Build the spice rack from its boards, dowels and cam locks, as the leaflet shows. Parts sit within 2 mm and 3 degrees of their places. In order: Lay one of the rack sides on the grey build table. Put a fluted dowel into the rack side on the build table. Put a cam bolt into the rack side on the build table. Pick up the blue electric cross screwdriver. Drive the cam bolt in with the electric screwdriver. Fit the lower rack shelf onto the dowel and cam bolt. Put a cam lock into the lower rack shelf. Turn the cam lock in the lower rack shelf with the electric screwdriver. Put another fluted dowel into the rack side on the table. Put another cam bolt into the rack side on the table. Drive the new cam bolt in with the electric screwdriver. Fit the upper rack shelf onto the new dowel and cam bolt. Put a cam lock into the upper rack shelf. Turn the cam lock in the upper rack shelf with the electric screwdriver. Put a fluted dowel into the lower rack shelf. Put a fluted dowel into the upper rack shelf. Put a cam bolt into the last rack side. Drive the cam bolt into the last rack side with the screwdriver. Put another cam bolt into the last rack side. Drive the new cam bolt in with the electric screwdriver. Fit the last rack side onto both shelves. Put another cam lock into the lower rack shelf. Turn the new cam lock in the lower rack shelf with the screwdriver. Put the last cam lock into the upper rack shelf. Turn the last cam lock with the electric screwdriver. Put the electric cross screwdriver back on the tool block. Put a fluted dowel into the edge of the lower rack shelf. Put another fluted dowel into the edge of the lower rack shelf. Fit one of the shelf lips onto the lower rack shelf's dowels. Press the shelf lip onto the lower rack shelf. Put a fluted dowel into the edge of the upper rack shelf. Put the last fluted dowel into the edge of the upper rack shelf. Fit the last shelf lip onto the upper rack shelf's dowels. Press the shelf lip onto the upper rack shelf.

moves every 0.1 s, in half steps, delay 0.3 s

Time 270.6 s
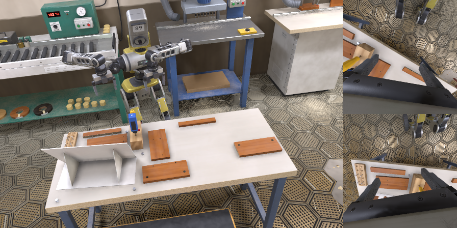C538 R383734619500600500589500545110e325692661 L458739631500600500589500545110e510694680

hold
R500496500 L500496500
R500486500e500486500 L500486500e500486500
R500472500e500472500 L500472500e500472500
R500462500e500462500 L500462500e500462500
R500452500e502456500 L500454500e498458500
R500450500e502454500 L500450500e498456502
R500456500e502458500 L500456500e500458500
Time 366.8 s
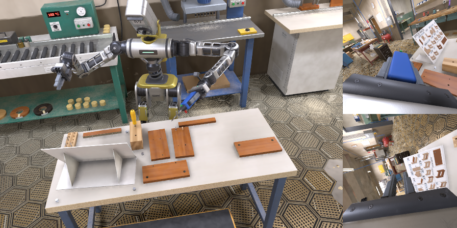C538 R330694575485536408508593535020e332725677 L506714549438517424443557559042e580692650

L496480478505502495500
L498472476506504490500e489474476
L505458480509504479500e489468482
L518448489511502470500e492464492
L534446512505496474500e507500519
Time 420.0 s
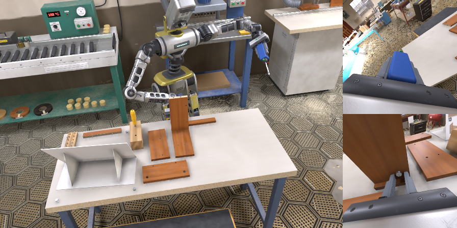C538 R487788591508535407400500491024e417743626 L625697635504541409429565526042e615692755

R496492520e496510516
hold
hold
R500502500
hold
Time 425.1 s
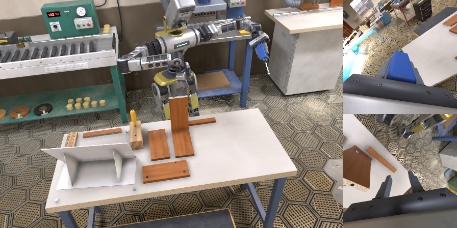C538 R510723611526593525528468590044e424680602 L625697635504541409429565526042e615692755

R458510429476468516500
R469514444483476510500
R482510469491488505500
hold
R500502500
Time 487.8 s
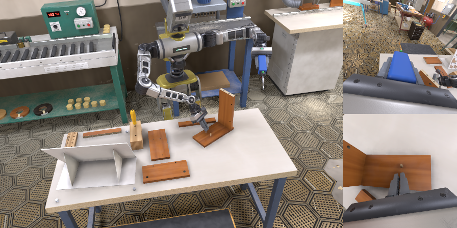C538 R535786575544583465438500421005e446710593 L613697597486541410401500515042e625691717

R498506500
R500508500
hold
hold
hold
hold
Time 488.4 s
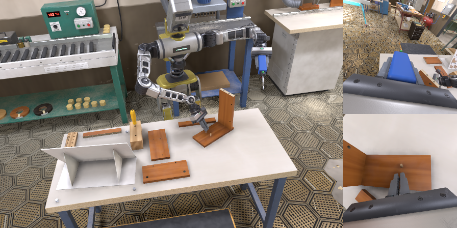C538 R535786575545582465438500421005e445711593 L613696597486541410401500515042e625691717

R498494502
R495482505
R487480512
R477490520
R471498521
R473500523
R473500523
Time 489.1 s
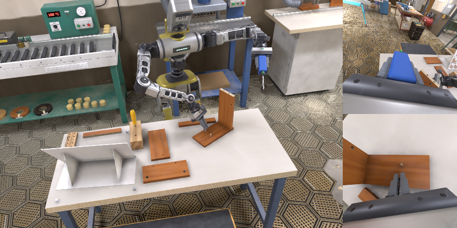C538 R534784577544583465438500421005e444709593 L614697597486541410401500515042e625691717

R475500521
R485500513
hold
hold
hold
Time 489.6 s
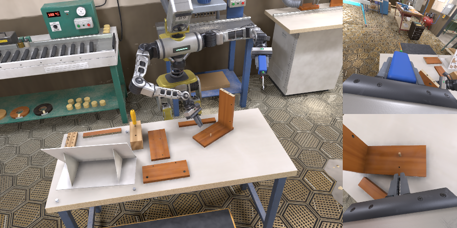C538 R527783583544583465438500421005e436709594 L613697597486541410401500515042e625691717

R500498500
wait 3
R515502487
R532504474
R539504471
R534504472
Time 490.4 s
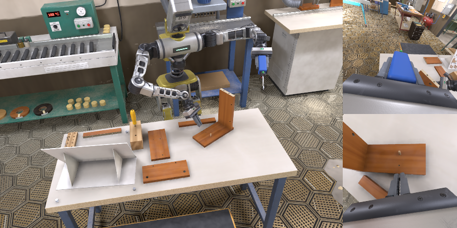C538 R526783583544583465438500421005e436709594 L613697597486541410401500515042e625691717

R524506481
R513508488
R503510495
R500510498
R500506498
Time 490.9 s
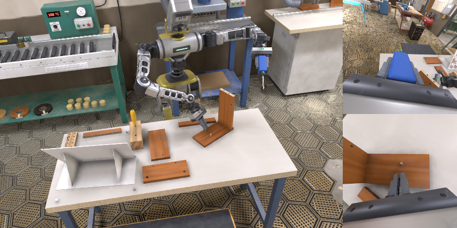C538 R535784576544583465438500421005e444709593 L613697597486541410401500515042e625691717

R502502500
hold
R502502502
hold
R501502504
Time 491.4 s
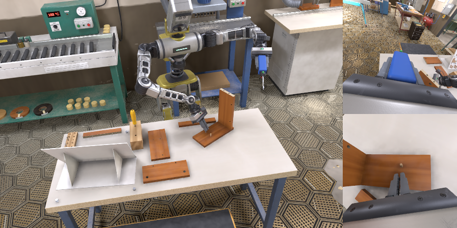C538 R535786575544583465438500421005e445710593 L613697597486541410401500515042e625691717

R499502504
R497502504
R496500499
R496500497
hold
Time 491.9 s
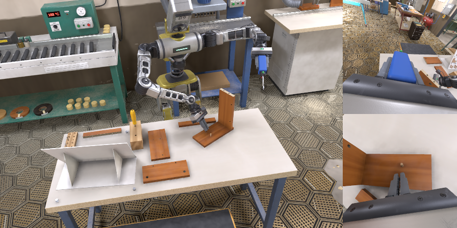C538 R535786576544583465438500421005e445711593 L613697597486541410401500515042e625691717

R499500496
R501500496
R503500496
R502500498
R502500502
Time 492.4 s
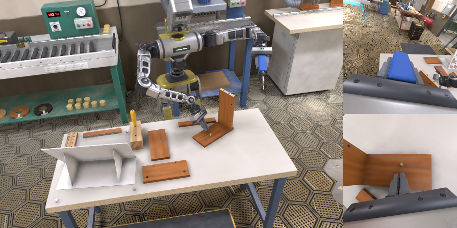C538 R535786576545583466438501421005e445711593 L614697597486541410401500515042e625691717

R501500504
R499500506
R495498503
R494500501
R495500497
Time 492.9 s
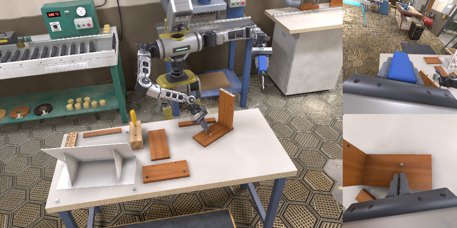C538 R535787576544583465438500421005e446711593 L613697597486541410401500515042e625691716

R497500495
R499500494
R502500492
R505500495
R504500499
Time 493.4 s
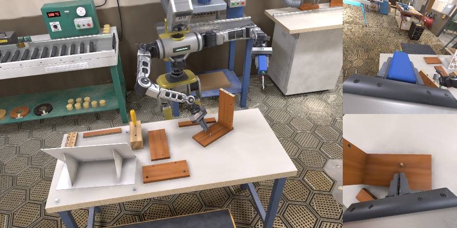C538 R535786576545583466438501421005e445711593 L614697597486541410401500515042e625691717

R504500503
R503500507
R500500508
R497502505
R495502503
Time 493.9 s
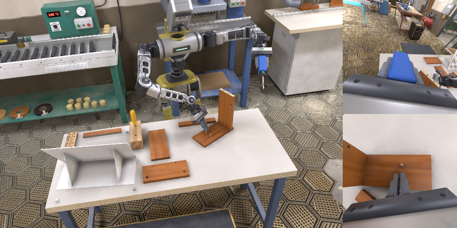C538 R535786575544583465438500421005e446710593 L613697597486541410401500515042e625691716

R496500499
R496502497
R499502496
R500502498
R500504498
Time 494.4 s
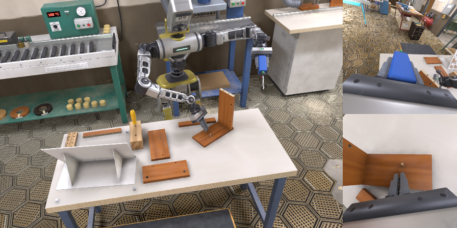C538 R535786576545582465438500421005e445711593 L614697597486541410401500515042e625691717

R500506500
R500504500
hold
hold
R498504498500522500500
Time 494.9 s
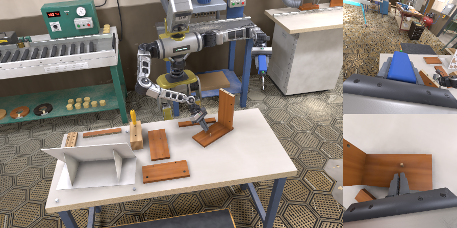C538 R535787576545583465438500421005e445711593 L613697597486541410401500515042e625691717

R499506496500544500500
R498508498500552500500
R496510497500552500500
R496510497502552500500
R496512497502554500500
R496512499500554500500
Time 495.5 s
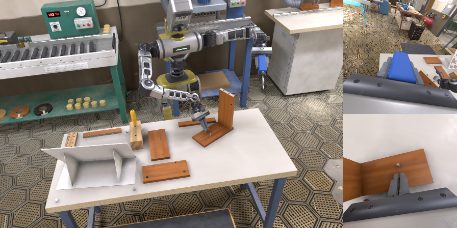C538 R535787575531582453417500444005e449715595 L613697597486541410401500515042e625691717

R496512499500550498500
R498512502502530498500
hold
R500512502
hold
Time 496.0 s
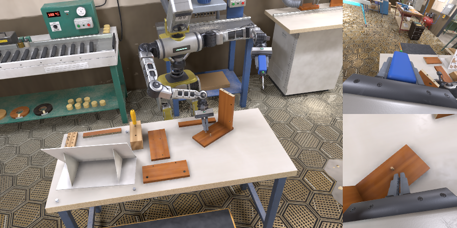C538 R534787575507582443401500487005e461721598 L613697597486541410401500515042e625691717

R500500500500500500500
hold
hold
hold
R500500498500500500515 L477504491510502500500
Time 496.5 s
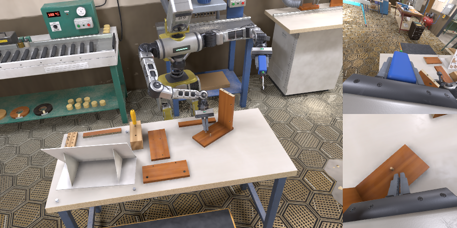C538 R534787575506582443401499488005e462721598 L614697597486541410401500515042e625691717

R500498500 L453510480520502500500
R498486512502502498500 L431510467526500501500
R493468523 L416508460533498501500
R483444525500500500500 L405508456539494500500
R468426518500498502500 L398510452541492500500e482456361
R444424493500494502500 L393518453541490498500
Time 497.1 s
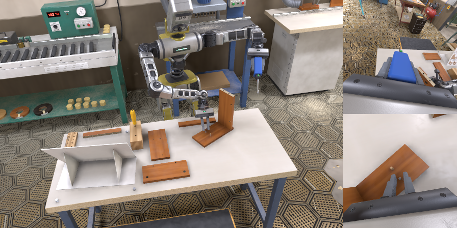C538 R534786576506582443401500489020e461721598 L604699593485553416401497516042e627690707

R423430468500492502500 L394530460541490498500
R411434455500494500500 L396548468539490498500
R409438455500494500500 L401560475539490498500
R409438457498494502500 L406570482539492498500
R409438458498494502500 L411578488537492498500
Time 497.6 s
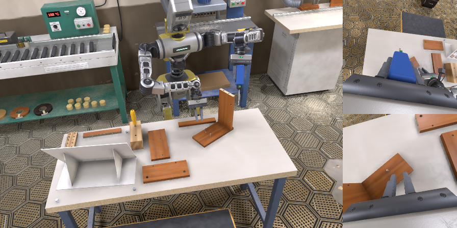C538 R522767576508582443401499485020e447711593 L577704580492581442400494506042e620680669

R409438458498494500500 L416586493535492497500
R409438458496496499500 L421588498533492497500
R409438458496496501500 L426582503531492498500
R409438458496496501500 L436574505527494499500
R409436458494496499500 L450560506520496500500
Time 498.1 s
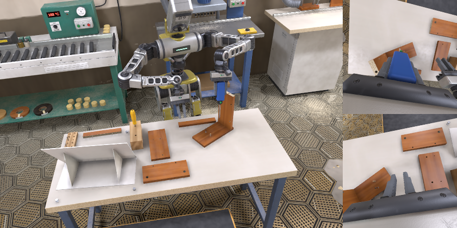C538 R496750564512581443402499479020e418700597 L551725575498597476400496495042e600680642

R408436460494496499500 L464544505515496499500
R407438464492496498500 L481522504508498500500
R407438466490496498500
R404438472490498498500 L500496500
R401440475489496496500
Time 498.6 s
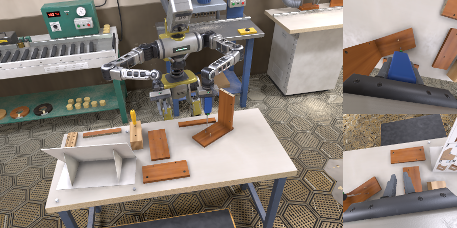C538 R473734553514579440403499476020e395692611 L536743576500600498401500489042e583688631

R406448482487496495500
R414454490487496495500
R431464496489496496500
R449476500493498496500
R471488500496500499500
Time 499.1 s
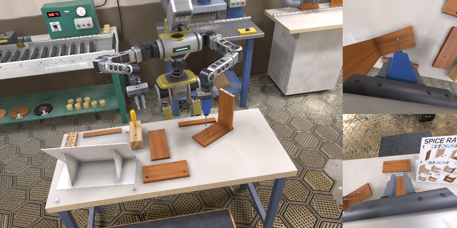C538 R446717545519572433404499472020e381691630 L534745577500600500401500488042e582689630

R492496498498500500500
hold
hold
hold
hold
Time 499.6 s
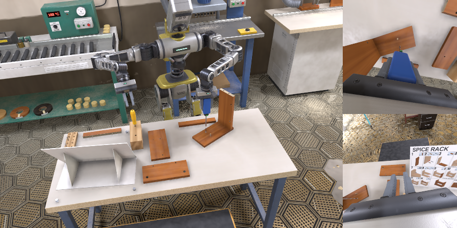C538 R432710545523566428405500470020e377691639 L534745577500600500401500488042e582689630

hold
hold
L500506500
L498514500
L498514502
L500512502
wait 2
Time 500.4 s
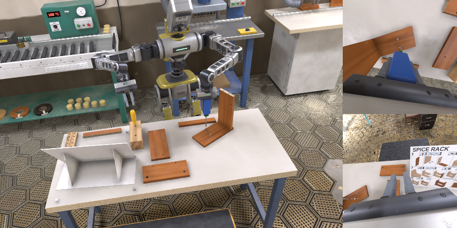C538 R432710545523566428405500470020e377691639 L534746576500600500401500488042e582689630

hold
hold
hold
hold
hold
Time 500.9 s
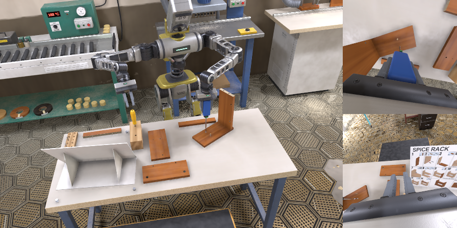C538 R432710545523566428405500470020e377691639 L534748577500600500401500488042e582690630

L500504500
L500508500
L500514500
L500520500
L500524502
